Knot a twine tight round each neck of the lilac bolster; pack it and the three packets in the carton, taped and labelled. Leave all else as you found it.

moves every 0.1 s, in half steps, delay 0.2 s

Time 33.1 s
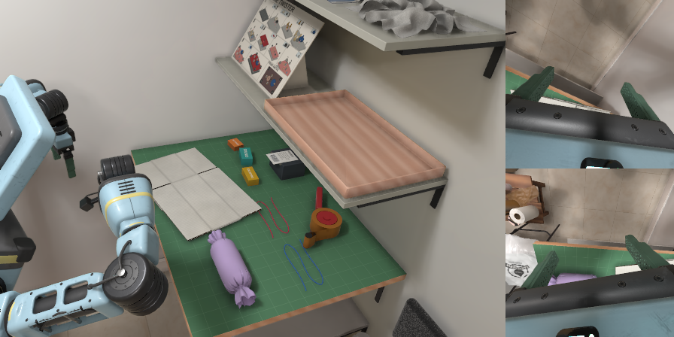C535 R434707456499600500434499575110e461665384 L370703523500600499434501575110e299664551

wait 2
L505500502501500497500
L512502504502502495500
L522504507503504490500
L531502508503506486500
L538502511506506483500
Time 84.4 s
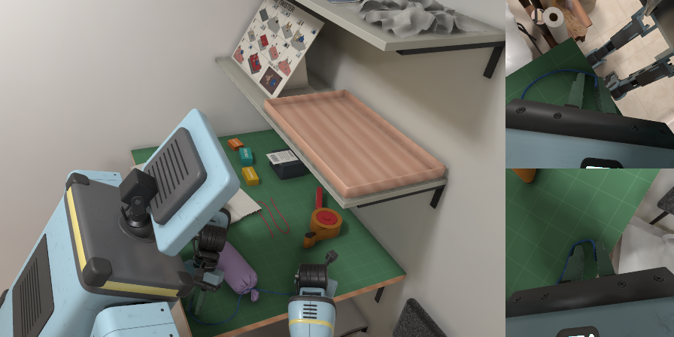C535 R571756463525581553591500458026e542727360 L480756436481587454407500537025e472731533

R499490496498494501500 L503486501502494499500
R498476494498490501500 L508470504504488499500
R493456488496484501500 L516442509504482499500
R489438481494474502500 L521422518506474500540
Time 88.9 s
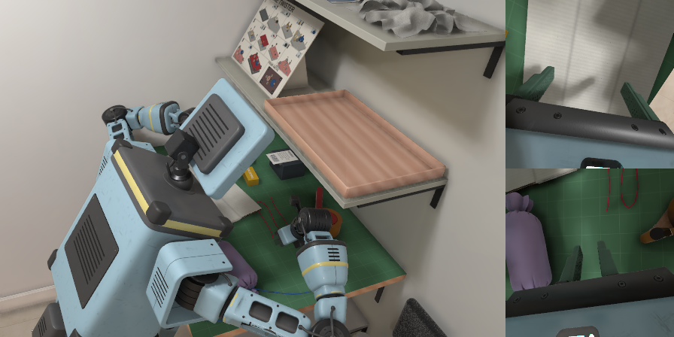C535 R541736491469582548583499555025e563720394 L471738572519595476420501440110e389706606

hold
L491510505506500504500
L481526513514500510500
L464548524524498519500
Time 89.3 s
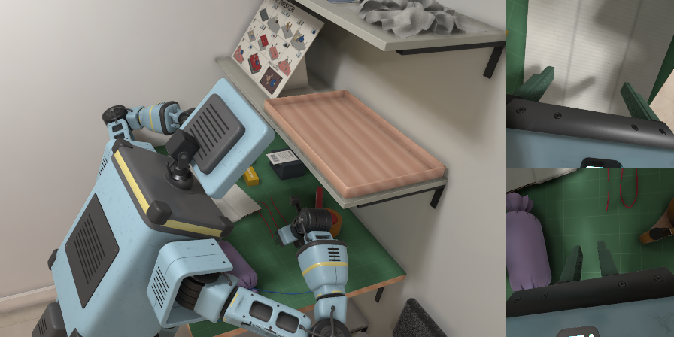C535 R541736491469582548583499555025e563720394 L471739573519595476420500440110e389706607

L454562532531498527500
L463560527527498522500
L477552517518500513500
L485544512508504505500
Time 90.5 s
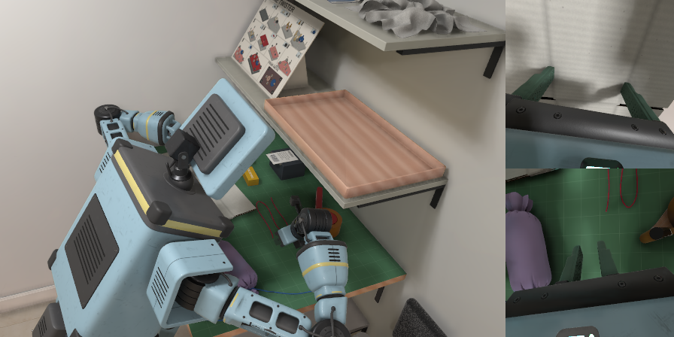C535 R541736491469582548583499555025e563720394 L457758588500600499409500457110e381703603

L500482504500504500460
L515454499497498497460
L535438491495492491460
L561452482489484487460
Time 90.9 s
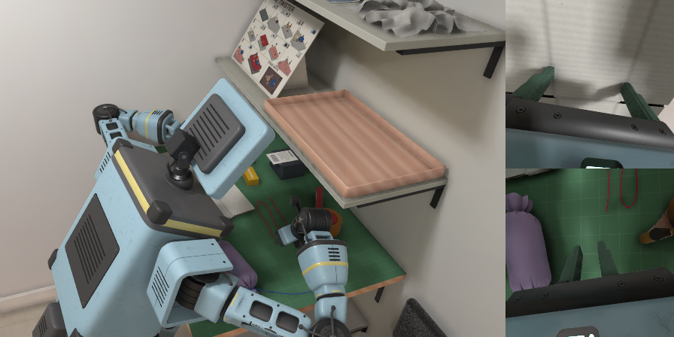C535 R541736492469582548583499555025e563720394 L456756589499600499409499459110e380703602

L585472475481478484465
L597482473478474480500
L598482472480474480500e568524522
L598482470480474480500
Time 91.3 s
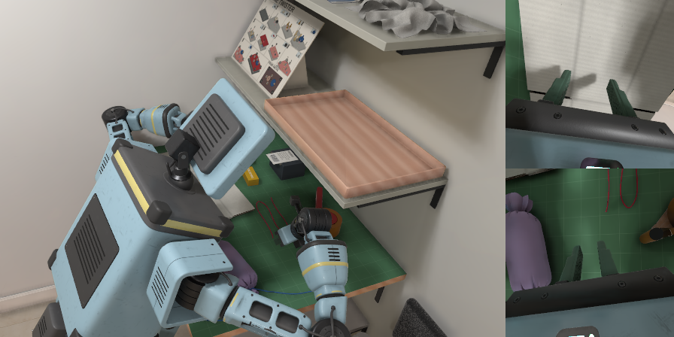C535 R541736491469582548583499555025e563720394 L469746586509599491414503449053e390708607

L596482471480474480500
L597484473480472480500
L597482473479472478500
L597482473479474478500
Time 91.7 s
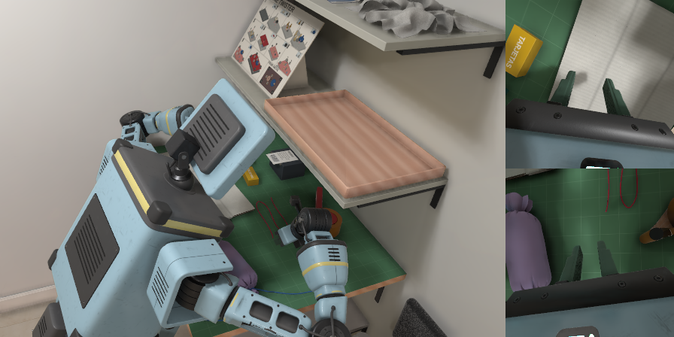C535 R541736491469582548583499555025e563720394 L490742579526594480427506432047e405713611

L596482471480474480500
L592484472480474482500
L583484476482478481500
L562488483486484486500e533506498
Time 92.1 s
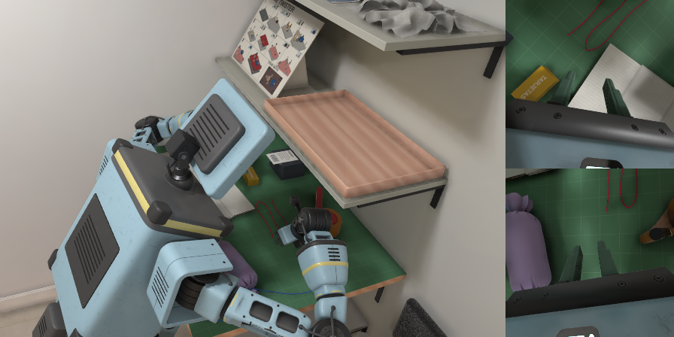C535 R541736491469582548583499555025e563720394 L512738573545585473443504418047e419718612

L539494490492488490500e520504497
L518496496e508502499
Le500502500
hold
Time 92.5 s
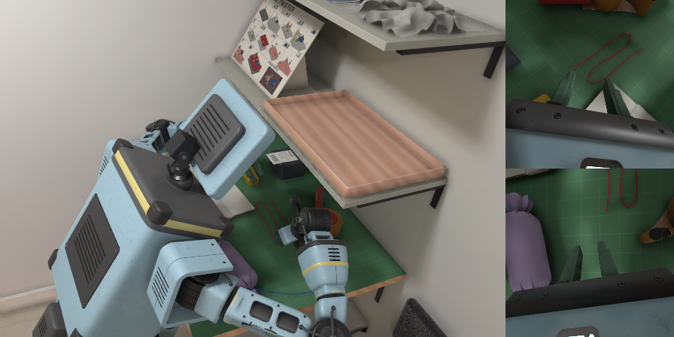C535 R541736491469582548583499555025e563720394 L526736569557577471455500411047e427721612

L500500500
hold
hold
B503498500
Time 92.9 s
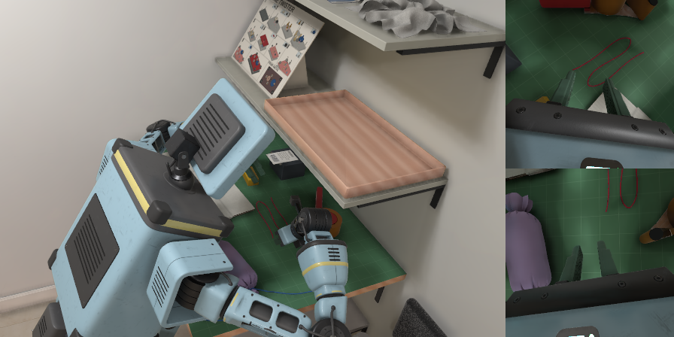C535 R541736491469582548583499555025e563720394 L527736569558577472455500410047e428721612

B509495500
B515493500
B513494500
hold
hold
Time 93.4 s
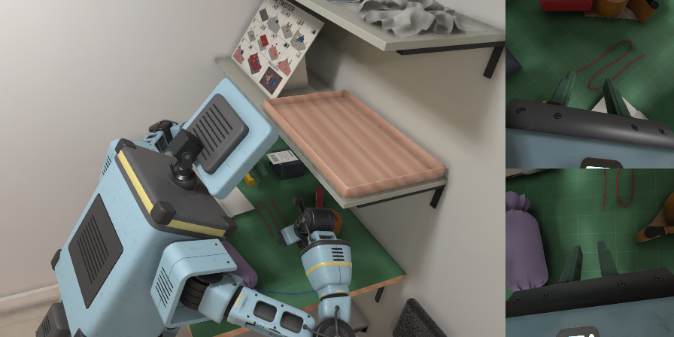C535 R545736491469582548583499555025e567720394 L530736569558577472455501410047e431721612

hold
hold
hold
hold
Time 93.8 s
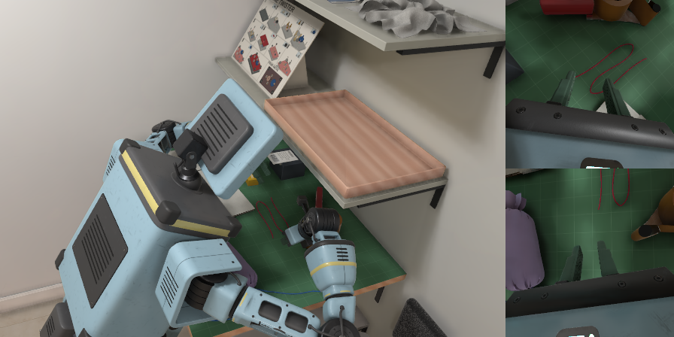C535 R546735492469582548583499555025e568720394 L531736570558577472455501410047e433721612

hold
R498500507499488498504
R495502517498472494500
R491504533497450491500
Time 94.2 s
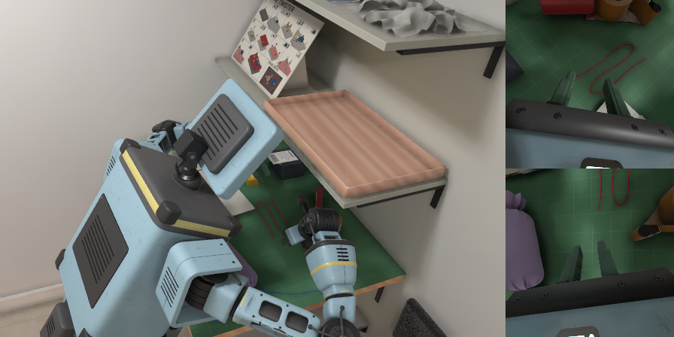C535 R547736492469582548583499555025e568720394 L532736570558577472455500410047e433721612

R488506543493430488500
R486508550492418484500
R486508554493414481500
R484508555496412482500e501460619
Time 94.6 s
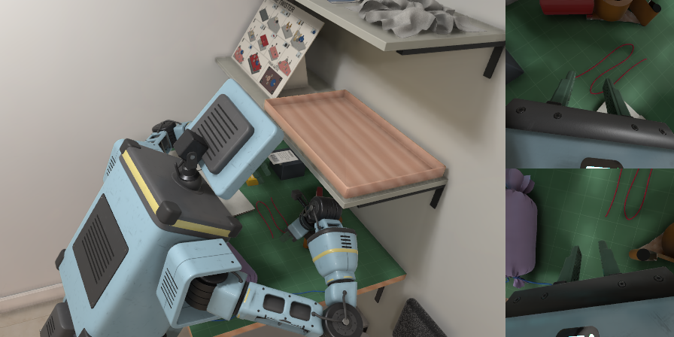C535 R545737498460586533559496581029e572721410 L532736570558577472455500410047e433721612

R483508553496412482500e496426604
R485510552500412483500e488420594
R486514554505412483500e478430591
R486518554509412484500e472440581
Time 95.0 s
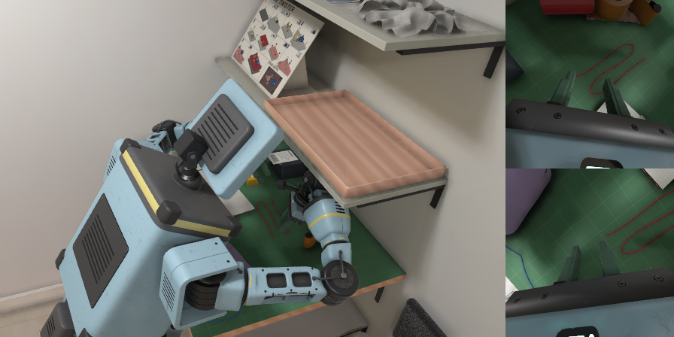C535 R542738510461592502496497600029e572712436 L532736570557577472455500410047e433721612

R486522554512412485500e469460573
R488524554512412487500e468486569
R487526552513412489500e470502562
R487524552515414488500
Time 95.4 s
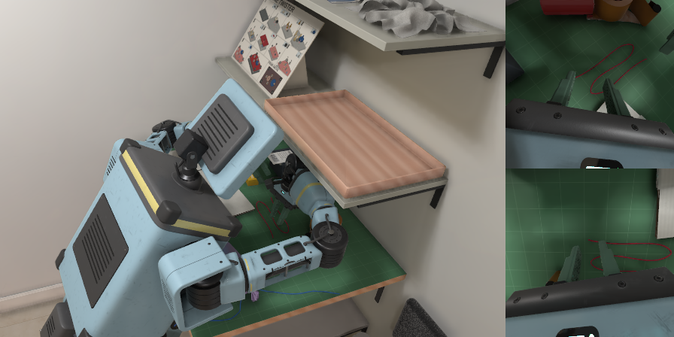C535 R539742522477596485434496575029e567699455 L532736570558577472455500410047e433721612

R488522547514422491500
R490516536511442494500
R495510521507464495500
R497504510503484497500
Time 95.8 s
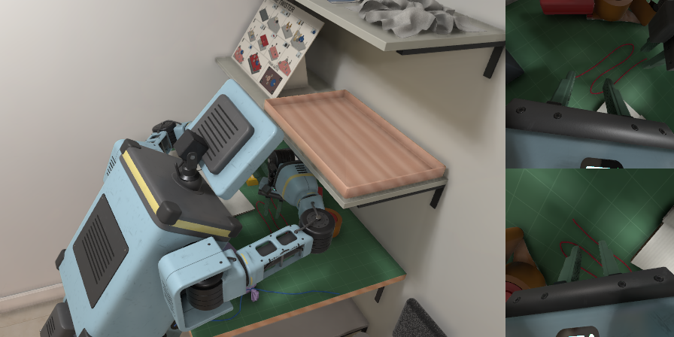C535 R536748533495599486402498521029e560700466 L532736570558577472455500410047e433721612

R499502503502496499500
hold
hold
R497506499500500500497
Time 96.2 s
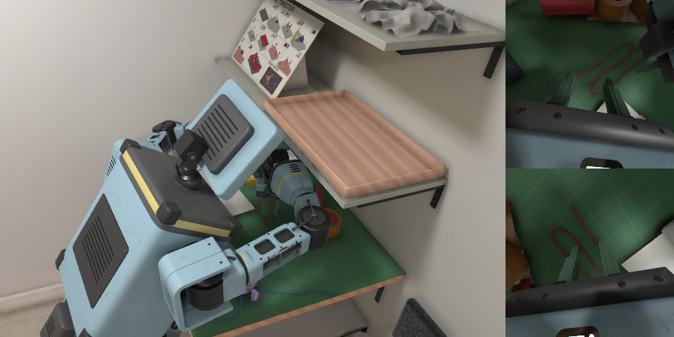C535 R535749536500599489400500504029e559700468 L532736570558577472455500411047e433721612

R495516498
R493532494
R493542494
R494540496
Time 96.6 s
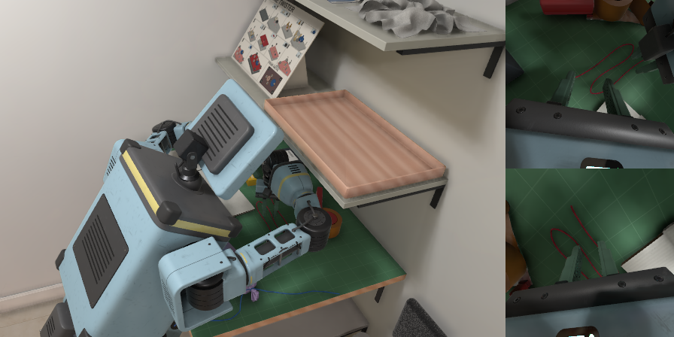C535 R534751535499599489400500504026e559701468 L532736570558577472455500410047e433721612

R497532499
R500522500
R500514500
R500506500
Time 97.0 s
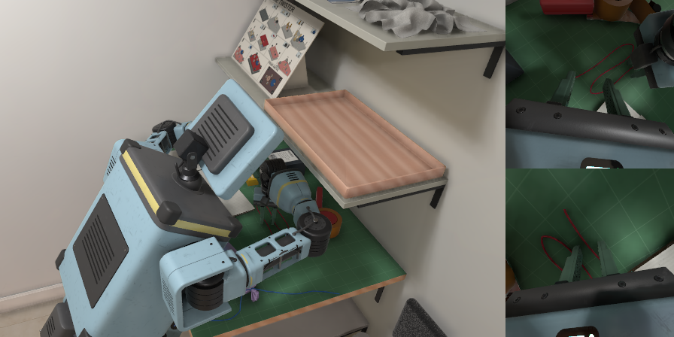C535 R533759534499599490400500504026e560706468 L532736570558577472455500410047e433721612

hold
R500502500500500500473
hold
hold
hold
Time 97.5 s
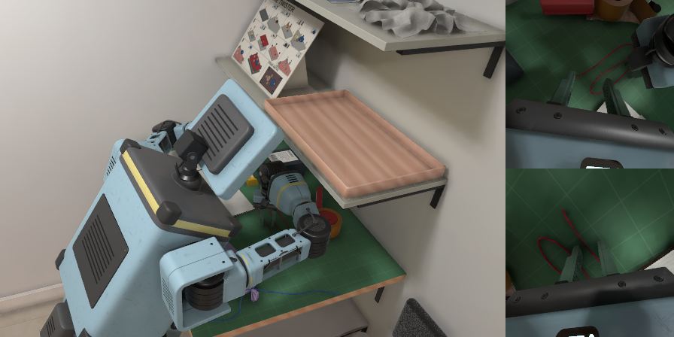C535 R533761534499599490400500504026e560707468 L532736570558577472455500410047e433721612

hold
hold
hold
hold
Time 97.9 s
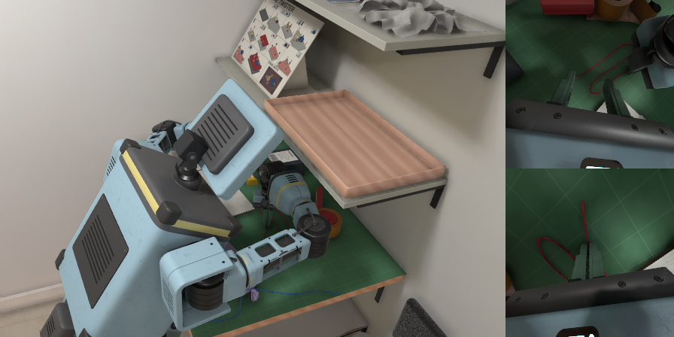C535 R533761534499599490400499504002e560707468 L532736570558577472455500410047e433721612

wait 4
R490492497 L507504506
R476478494499502498500 L516508513501502502500
R450464486498516501500 L533514515507514506500
R428460478495534504500 L549516512513526512500
R416472474493558505500e493486509 L556514503517534517500
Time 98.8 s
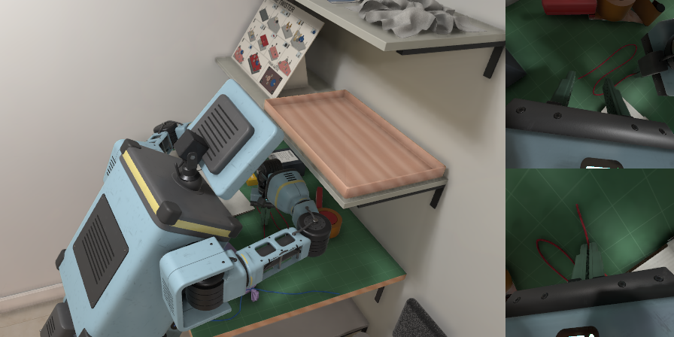C535 R530758533500599489400500507002e560706468 L534737572556578471454501411047e434722612

R415486472491576505500e493492509 L556510494520538520500
R412492471490584508500e496500506 L558508489523544521500
R412494469491584510500e500502500 L565510485528550524500
R415494467492584512500 L575510479537556525500
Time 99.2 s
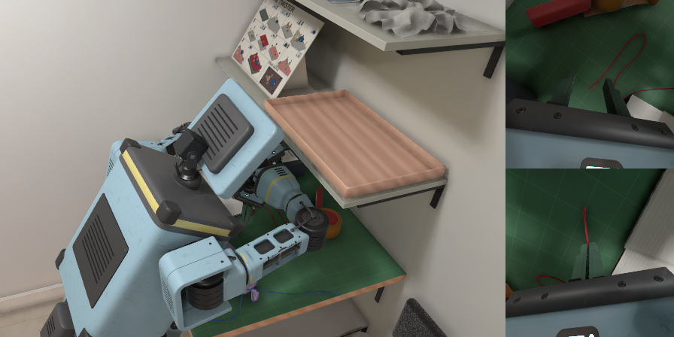C535 R511752527490599486414498551002e558703470 L546740572537588469431503428047e453720608

R420494468492586514500 L582508474543560523500
R426498468494586517500 L581508470547556517500
R431500470494584519500 L580508468549554512500
R436500470497578520500e521508469 L581508466552554508500
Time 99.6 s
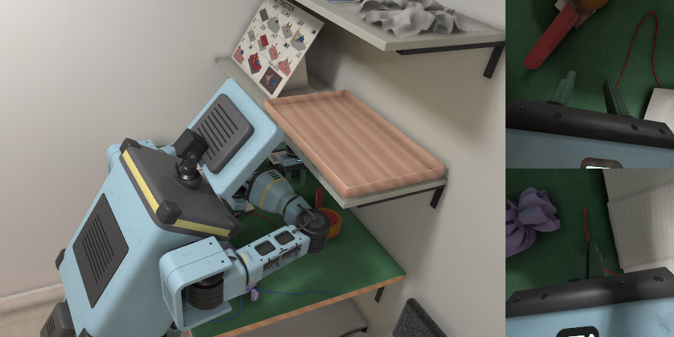C535 R493751520474596491461498592002e559703469 L563742567509598485407503464047e481710593

R443500474499572520500e516502473 L579508465551554507500
R459500481499554515500 L562504473540542504500
R474498488499534509500 L541502483526526501500
R488500496500516504500 L521502494513514500500
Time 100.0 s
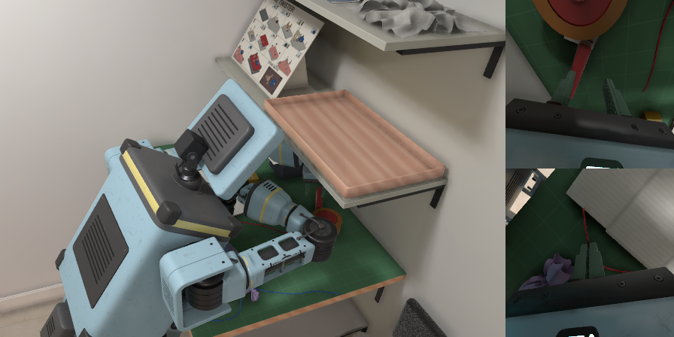C535 R480751514459591508516499599002e563705463 L579744559502598519400501505047e501701567

hold
L501500502502500499500
L500502500
L500504500
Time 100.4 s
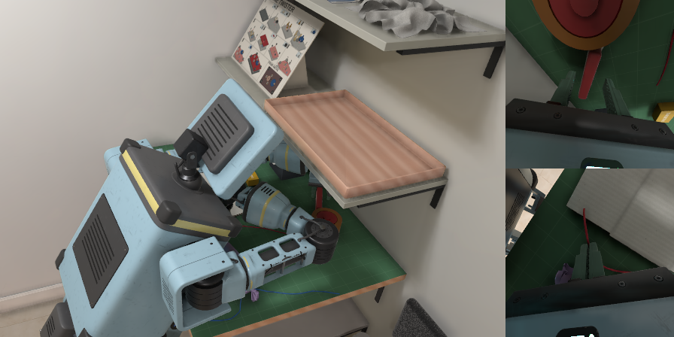C535 R478751513457590512527500596002e564706461 L583744558504596527401500514047e505699557

L501518497
L503532497500498500500
L503544497
L501546497
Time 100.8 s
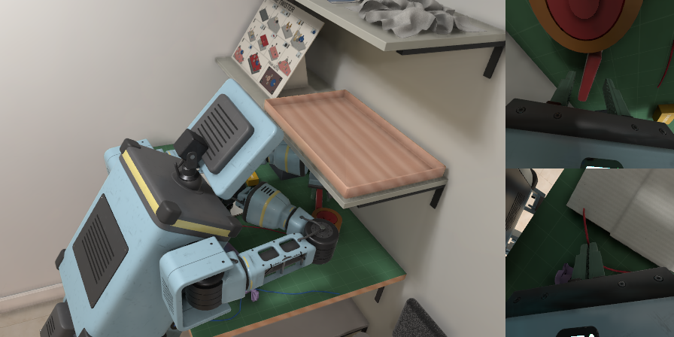C535 R478751513458590512527500596002e564706461 L583746557503596528401500513047e505700557

L500538500
L501524502
L500512500
hold
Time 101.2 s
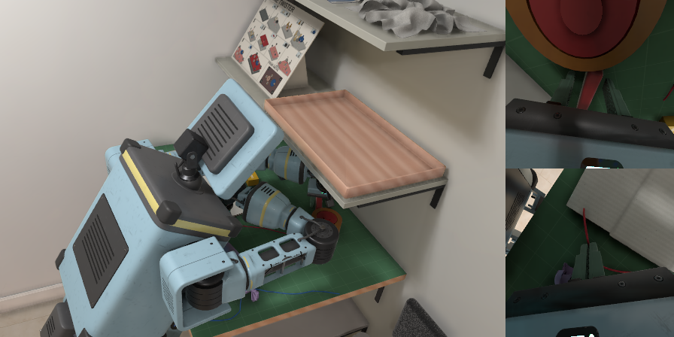C535 R478751513458590512527500596002e564706461 L583755557503596528401500513047e506705557

hold
L500500500500500500460
L500500500500500500460
L500500500500500500462
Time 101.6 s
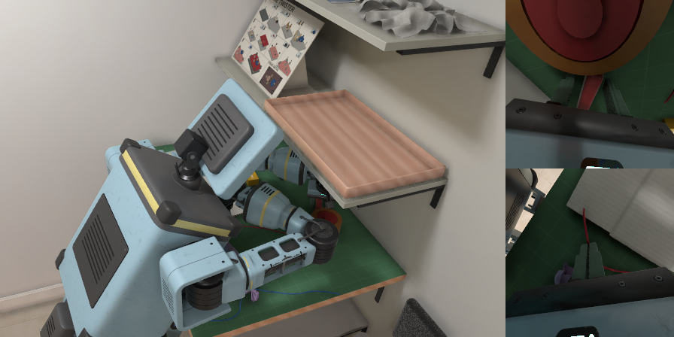C535 R478751513458590512527500596002e564705461 L583756557503596528401500513045e506706557

hold
hold
hold
hold
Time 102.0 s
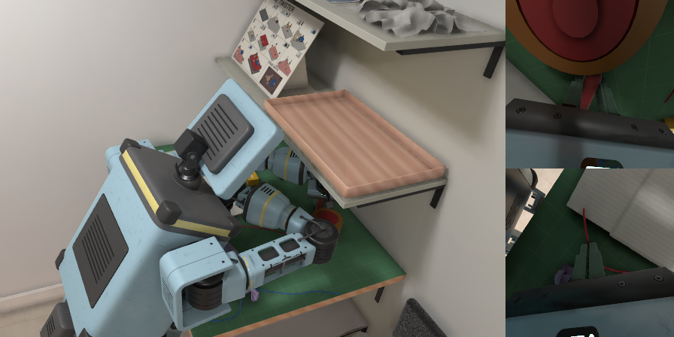C535 R478751513458590512527500596002e564706461 L583756557503596528401500513022e506706557

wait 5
L500488500
L497476503499496498500
L479470508497478499500
L461472516496460500500
L452482520497450499500
L448490521498446501500
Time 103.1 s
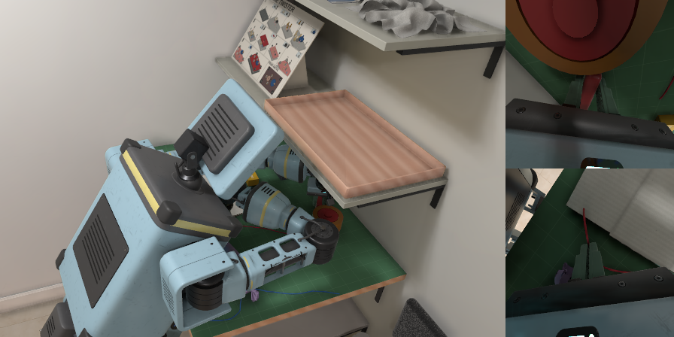C535 R478751513458590512527500596002e564706461 L581752558502596528400500506022e505704559

L448496521498446501500
L450496521497446499500e479492542
L451498518497446499500e479474540
L452498515497444499500e476470539
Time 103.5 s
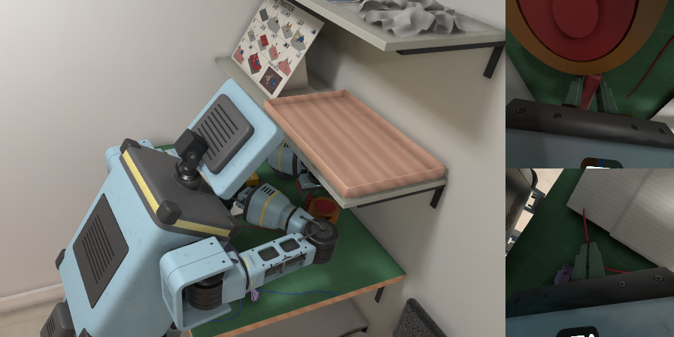C535 R478751513458590512527500596002e564706461 L571750563491596527406500467022e501704568

R499500498 L454500515497444499500e475472537
L456498514497444499500e476480534
L459502511497446499500e476488532
L463506509497450499500e477486530
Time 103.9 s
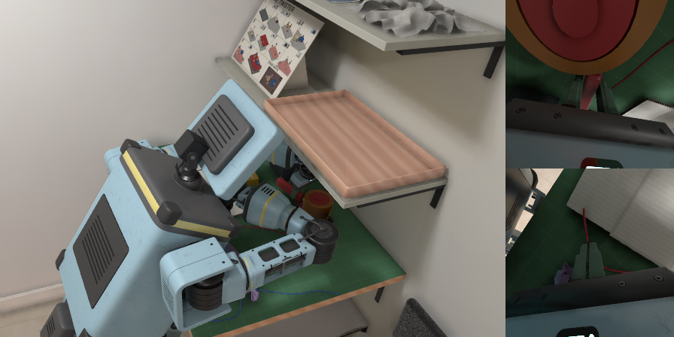C535 R478751513458590512527500596002e564706461 L560750567481596521427500431022e496699576

L475516507497466499500e481496524
L487522505499482498500e488504515
L496518501e498506505
L500512500501498497524
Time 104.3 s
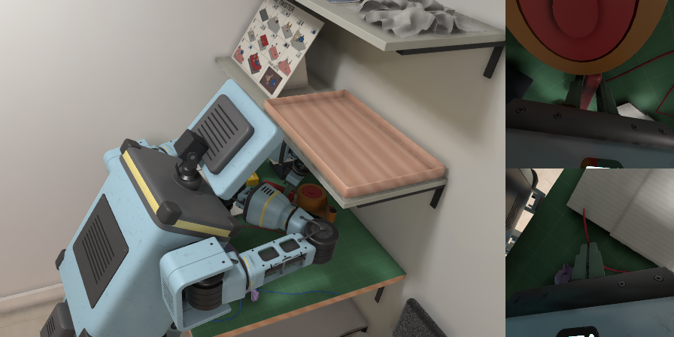C535 R478751513458590512527500596002e564706461 L552752569475596512456499410022e491697582

hold
L500502500
hold
hold
